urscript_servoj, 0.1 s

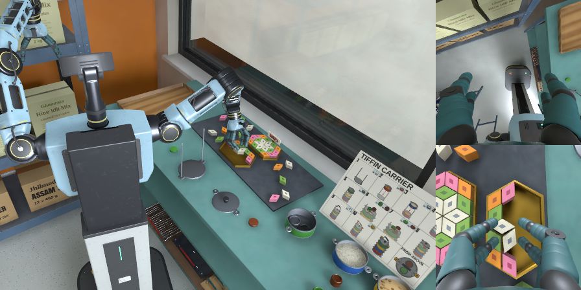R joints -3 125 -48 98 -65 66 61, 199 -615 56, -43 -10 -90, -23 97 0, 31, tips 19 -24 131, 19 23 131, -19 24 131, -19 -25 131. L joints 143 9 -134 43 -33 111 -67, 511 164 439, 0 0 -100, 0 -100 0, 112, tips 19 66 131, 19 -66 131, -19 -66 131, -19 66 131. Torso joints 633. Base. Camera -946 9 1083, 71 -32 -62, -35 -93 8
servoj([-0.0524, 2.1791, -0.8367, 1.7088, -1.1301, 1.1476, 1.0637]) # right
rq_move(184) # right
set_thumb([0.019, -0.024, 0.131]) # right
set_index([0.019, 0.023, 0.131]) # right
set_middle([-0.019, 0.024, 0.131]) # right
set_ring([-0.019, -0.025, 0.131]) # right
servoj([2.5009, 0.1566, -2.3461, 0.7461, -0.5827, 1.9369, -1.1697]) # left
rq_move(0) # left
set_thumb([0.019, 0.066, 0.131]) # left
set_index([0.019, -0.066, 0.131]) # left
set_middle([-0.019, -0.066, 0.131]) # left
set_ring([-0.019, 0.066, 0.131]) # left
set_torso([0.633])
set_base([0.000, 0.000, 0.0000])

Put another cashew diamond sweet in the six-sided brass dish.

servoj([-0.0454, 2.1877, -0.8420, 1.7160, -1.1335, 1.1453, 1.0489]) # right
rq_move(181) # right
set_index([0.019, 0.024, 0.131]) # right
set_base([0.000, 0.000, -0.0001])
